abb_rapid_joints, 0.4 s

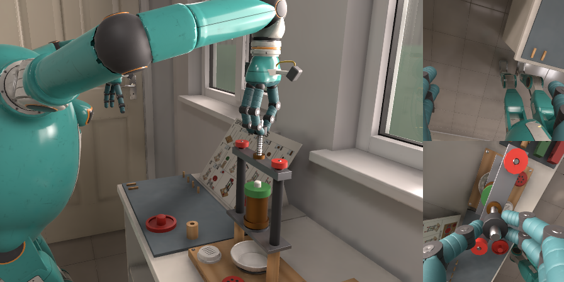R joints 84 102 -61 82 -76 103 -10, 399 -551 356, -1 0 -100, -97 -23 1, 19, tips 0 -19 145, 12 17 146, -12 18 147. L joints 87 80 -57 127 -75 95 -22, 357 234 288, 0 0 -100, 0 -100 0, 126, tips 0 75 145, 12 -74 147, -12 -74 147. Torso joints 473. Base. Camera -100 -1084 521, 55 79 -27, 82 -57 1
T_ROB_R: MoveAbsJ [84.0,101.9,-61.4,81.8,-75.7,102.5,-9.9], vmax, fine, tool0;
T_ROB_R: g_MoveTo 19.2;
T_ROB_R: Set_thumb [0.0,-18.6,145.0];
T_ROB_R: Set_index [11.5,17.3,146.0];
T_ROB_R: Set_middle [-11.5,18.0,146.6];
T_ROB_L: MoveAbsJ [86.9,80.2,-56.8,126.7,-75.3,94.7,-21.9], vmax, fine, tool0;
T_ROB_L: g_MoveTo 126.1;
T_ROB_L: Set_thumb [0.0,75.1,145.4];
T_ROB_L: Set_index [11.5,-74.1,146.5];
T_ROB_L: Set_middle [-11.5,-74.1,146.5];
Set_torso [473.4];
Set_base [0.0,0.0,0.0];

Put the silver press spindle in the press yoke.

T_ROB_R: MoveAbsJ [83.1,101.8,-60.8,81.6,-76.2,102.1,39.5], vmax, fine, tool0;
T_ROB_R: g_MoveTo 4.7;
T_ROB_R: Set_thumb [0.0,9.0,131.1];
T_ROB_R: Set_index [11.5,-4.4,136.4];
T_ROB_R: Set_middle [-11.5,-6.5,136.0];
T_ROB_L: MoveAbsJ [86.9,80.0,-56.8,126.5,-75.3,94.8,-21.9], vmax, fine, tool0;
